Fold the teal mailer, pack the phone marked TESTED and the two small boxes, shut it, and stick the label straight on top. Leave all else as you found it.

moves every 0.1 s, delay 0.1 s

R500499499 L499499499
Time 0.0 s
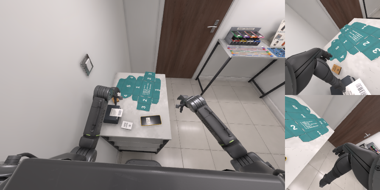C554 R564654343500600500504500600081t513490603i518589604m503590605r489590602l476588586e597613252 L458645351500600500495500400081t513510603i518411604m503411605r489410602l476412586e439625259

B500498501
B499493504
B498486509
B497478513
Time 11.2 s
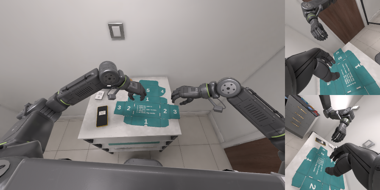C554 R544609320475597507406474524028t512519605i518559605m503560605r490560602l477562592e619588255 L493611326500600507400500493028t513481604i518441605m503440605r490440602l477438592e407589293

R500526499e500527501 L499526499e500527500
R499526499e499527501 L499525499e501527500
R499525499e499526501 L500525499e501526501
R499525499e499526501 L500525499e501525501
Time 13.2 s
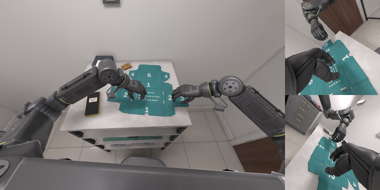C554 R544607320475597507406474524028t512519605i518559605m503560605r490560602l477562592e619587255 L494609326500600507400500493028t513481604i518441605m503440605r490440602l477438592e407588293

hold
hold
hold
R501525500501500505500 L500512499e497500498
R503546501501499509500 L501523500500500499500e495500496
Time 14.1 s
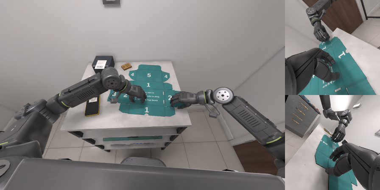C554 R544620321466594508409465523028t512519605i518559605m503560605r490560602l477562592e617592251 L494619326500600507400501493028t513481604i518441605m503440605r490440602l477438592e405589292

L499521499
L500520499
L500514499
Li500499500
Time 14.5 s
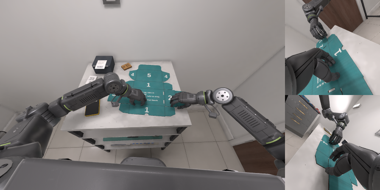C554 R544620321466594508409465523028t512519605i518559605m503560605r490560602l477562592e618592251 L494624326501600507400501493028t512482604i517441605m503440605r490440602l477438592e406592290

L499512500500500500500
Lt501499501
Lt501497500i500500501m500501499
Lt501491499i500503500m500502499
Lt502485497i500506499m500504499
Li500506499
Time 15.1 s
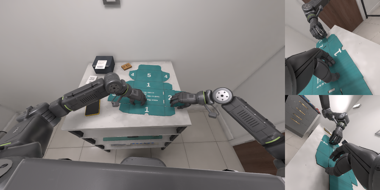C554 R544620321466594508409465523028t512519605i518559605m503560605r490560602l477562592e617593252 L494624327501600508400501493028t512482604i517442605m503441604r490440602l477438592e406592291

R500499502
Lt501492498
Lt500501501i500501501m500499501
Lt499513503i501495502m500496501
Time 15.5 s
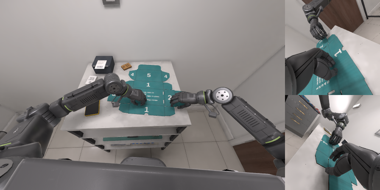C554 R544620321466594508409465523028t512519605i518559605m503560605r490560602l477562592e617592252 L495625327502600507400503493011t514468601i517445603m503445604r490440602l477438592e405592290

Li501494502m500496501
Lt499515503i501493503m500496501
Lt499517503i501493503m500496501
R497504501 Lt499518503i501493503
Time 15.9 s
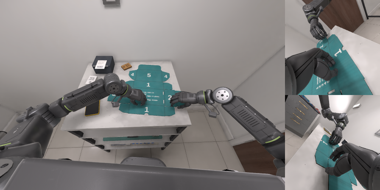C554 R544620322466594508409465523028t512519605i518559605m503560605r490560602l477562592e617592252 L495625327502600507400503493016t513471602i517444604m503442605r490440602l477438592e405592290

R494510501500499499500 Lt499517503i501492503m500499501
R490512501 Lt499517503i501491502m500501500
R487509501 Lt499517502i501490502
R485504502 Lt499517502i501489502
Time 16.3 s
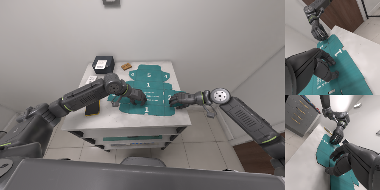C554 R543623322467594508409466522028t512519605i518559605m503560605r490560602l477562592e616594252 L494624327502600508400503493023t513477604i518444605m503439606r490440602l477438592e405592290

R484503502 Lt499517502
R486502501t501499500 Li501489502
R489503501 Lt500515501i501489501
R492501502 Lt500515501i501488501
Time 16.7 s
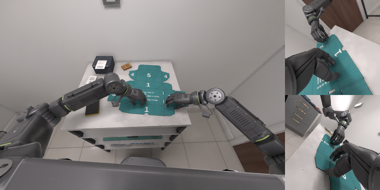C554 R539623322468594508408467522032t510515605i518559605m503560605r490560602l477562592e614596255 L494624327501600508400501493027t512481605i517443606m503440605r490440602l477438592e405592291

R495498501500500501500t504507499
R495492501t504509499 Li501488501
R493484501t505512499
R488479501t505514499 Lt501515501
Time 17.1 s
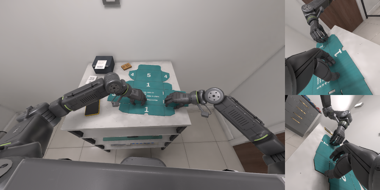C554 R538622322468594508408467522036t510511605i518559605m503560605r490560602l477562592e614596255 L494624327501600508400501493028t512481605i518441606m503440605r490440602l477438592e405592291

R482478501t505516498
R490481501t505519498
R511487499t506522497 Lt501514500i501490500
R525504498t507523497
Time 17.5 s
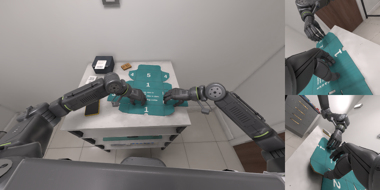C554 R534614323468594508408467522038t510509605i518559605m503560605r490560602l477562592e613595259 L494624327500600508400501493029t512482605i518440606m503440605r490440602l477438592e405592291

R527524498t504513497
R519531499t499496501
R509523499t497490502 Li500493501
Rt497490502 Li500494501
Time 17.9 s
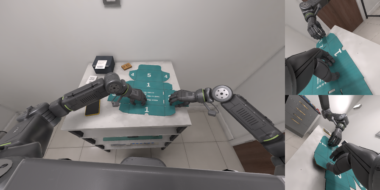C554 R543619322467594508409466522018t516529602i518559605m503560605r490560602l477562592e616593253 L494624327501600508400501493029t512481604i518438605m503440605r490440602l477438592e406592291

Rt498494501
R499501501
Li500495502
Lt501514502
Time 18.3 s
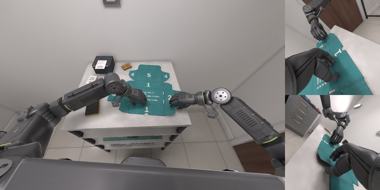C554 R544622322467594508409466522028t513519604i518559605m503560605r490560602l477562592e616593252 L494624327501600507400501493029t512481604i518438605m503440605r490440602l477438592e406592291

R496503501
R492505501 Li499495501
R487505502 Lt501511501
R483501502 Lt501509501
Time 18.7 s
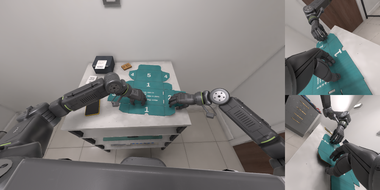C554 R542623322467594508409466522028t513519604i518559605m503560605r490560602l477562592e616594253 L494624327501600507400501493034t513486605i517439606m503440605r490440602l477438592e406592291

R480492503 Lt501506500i500496500
R477483503 Lt500503500i500497500
R472477504 Lt500500499
R467477504 Lt500498500i501498501
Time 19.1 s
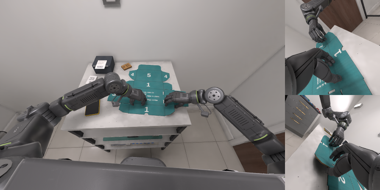C554 R536620322467594508409466522029t513518604i518559605m503560605r490560602l477562592e614596256 L494624327500600507400500493038t513490605i517438606m503440605r490440602l477438592e406592291

R461486504 Lt499496500
R460497504t500503500 Lt499494501i501499501
R464509503 Lt499493500
R471516503 Lt499492500
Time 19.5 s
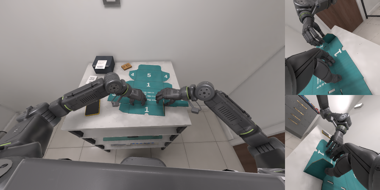C554 R523616323467594508409466522030t512517605i518559605m503560605r490560602l477562592e608599263 L494624327501600507400501493037t514489605i518438606m503440605r490440602l477438592e406592291

R480517502t500504499 Lt498491499i500501500
R488515502 L499511502t498489499i500502500
L500501511t498488499
R498502501t500501500 L501492522t498487499i500504500
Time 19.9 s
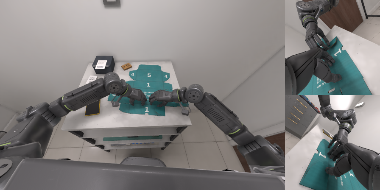C554 R517621324467594508409466522026t512521604i518559605m503560605r490560602l477562592e603603266 L494624327500600507400501493037t514488605i518437606m503440605r490440602l477438592e406592291

R501485501 L502490538t498489498i499504499
R506468499t500499501 L504490548t500499499
R518460496 L504494552t501504500
R531463498t500499500 L505496552t501505501i500499500
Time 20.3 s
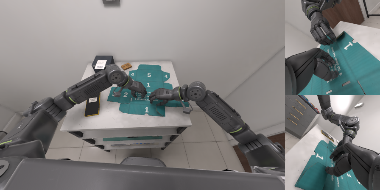C554 R518614323467594508409466522026t512520604i518559605m503560605r490560602l477562592e604602265 L495622339501600506400501493023t512476604i517441605m503440605r490440602l477438592e410590294

R538477515t500499500 L505498548
R540490534 L504499543t500502500
R539500548 L502504533t500501500
R538504553 L501508523
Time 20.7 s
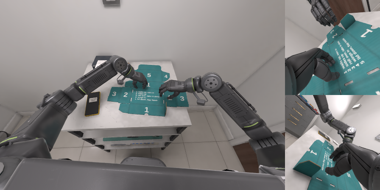C554 R530607330467594508409466522027t512520605i518559605m503560605r490560602l477562592e609596266 L496621356501600506400501493028t513481604i517440605m503440605r490440602l477438592e419588302

R535511553 L500514511
R531520552e486495527 L500517504
R526531550e484494528 L500514500
R522536546
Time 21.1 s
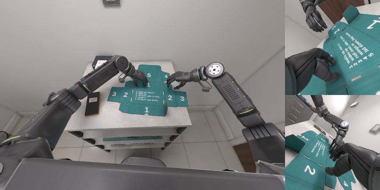C554 R542612348466594507409465522027t512520605i518559605m503560605r490560602l477562592e605594274 L496624360501600507400501493029t513481604i517440605m503440605r490440602l477438592e423588304

R514529534 L499513500
R506517518
hold
Lt500498501i501499501
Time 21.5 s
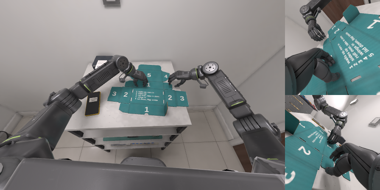C554 R547620359466594508409465522027t512520605i518559605m503560605r490560602l477562592e600593282 L497624361500600508400501493029t513482604i517441605m503440605r490440602l477438592e424588304

hold
R500501501
R499505501500501500500 Lt499498501
R496511502
R492513502 Lt499498500
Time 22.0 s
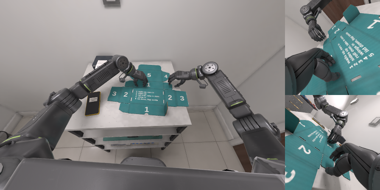C554 R547621360467594508409466522027t512520605i518559605m503560605r490560602l477562592e600593282 L497624361500600508400501493029t513482605i518441605m503440605r490440602l477438592e424588305

R488509503
R486504503 Lt498498500
R485503502
R487503502t500498500
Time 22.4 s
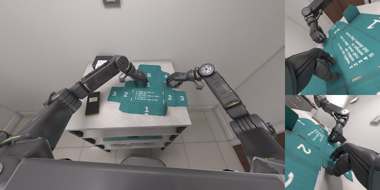C554 R544623360467594509409466523027t512520604i518559605m503560605r490560602l477562592e598595283 L496624361500600508400501493029t513482605i518441605m503440605r490440602l477438592e424588305

R490504501500500500500t501501500 Li500498500
R493502501 Lt499497500
R495498501t502506500
R494493502t503508500 Lt499496500
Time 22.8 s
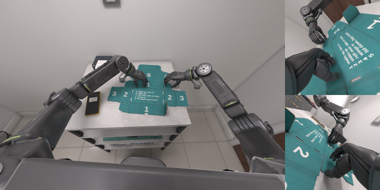C554 R541622361468594509409467523034t510513605i518559605m503560605r490560602l477562592e597595284 L496624361500600508400500493029t512482605i517441605m503440605r490440602l477438592e424588305

R492485502t504510499
R488480501t504513499
R483478502t504516498
R491482501t505518498 Lt499496499
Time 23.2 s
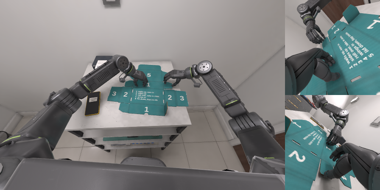C554 R539618361468594509409467523038t510509605i518559605m503560605r490560602l477562592e597594285 L496624361499600508400500493029t512482605i518441605m503440605r490440602l477438592e424587305

R511488499t506521497
R525504498t506522497 Li501498501
R527524498 Lt499495500
R520531499t499497501
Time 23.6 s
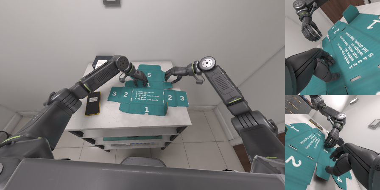C554 R542614360468594509409466523021t515526603i518559605m503560605r490560602l477562592e599592285 L497624361500600508400501493029t513481604i518440605m503440605r490440602l477438592e424588305

R510523500t497491502 Lt499496500
Rt497491502 Li500499501
Rt498494501
R500501501
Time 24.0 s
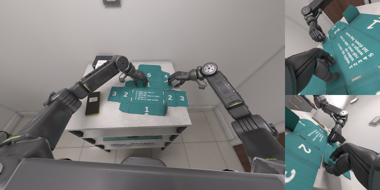C554 R547622360467594509409466523025t513522604i518559605m503560605r490560602l477562592e599594282 L497624361501600508400501493029t513481604i518440605m503440605r490440602l477438592e424588305

hold
R500501501
R497504501 Lt499495500
R493506501
R488506502
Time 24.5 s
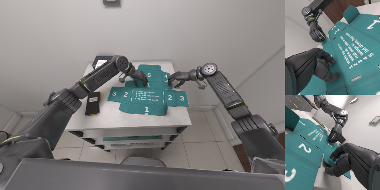C554 R547622360467594509409466523028t513519605i518559605m503560605r490560602l477562592e599595282 L497624361501600508400502493029t513482604i518441606m503440605r490440602l477438592e424588305

R484502502
R481493502 Li500498500
R477484503
R472477504e496492511
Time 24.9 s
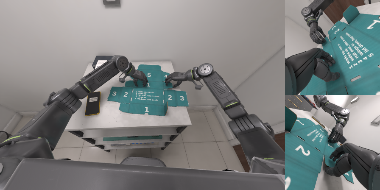C554 R542622360467594509409466523028t512518605i518559605m503560605r490560602l477562592e597595283 L497624361501600508400501493028t513481605i518440606m503440605r490440602l477438592e424588305

R467477504e493493513 Li499499500
R462486504t501502500
R460498504
R464509504t501503499
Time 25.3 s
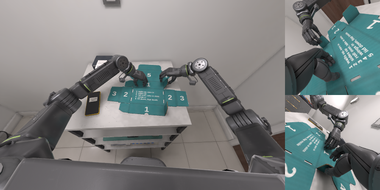C554 R532615361467594509409466523030t512517605i518559605m503560605r490560602l477562592e594593288 L496624361500600508400501493028t512481605i517440605m503440605r490440602l477438592e424588305

R471516503t501504499
R481518502
R489516502t501503500 L499511498
R494510501 L498501488i500500501
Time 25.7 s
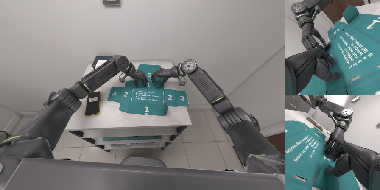C554 R521619362467594509409466523028t513519604i518559605m503560605r490560602l477562592e589595290 L497624361500600508400501493028t512481605i517440605m503440605r490440602l477438592e424587305

R498502501 L497491475
R501486499 L497489460
R505469498t498500500 L496490453t501502500i501501500e472502484
R518459496t498499500 L496499457t501504500
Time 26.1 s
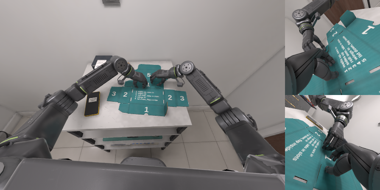C554 R520620361467594508409466523026t514521604i518559605m503560605r490560602l477562592e588596288 L496622353500600507400501493024t511477604i517440606m503440605r490440602l477438592e419588300

R532462493 L497507467i500501499
R545478484500499500500t500498500 L498514481
R552494474499498500500 L500518491
R555504465500497500500 L500514497
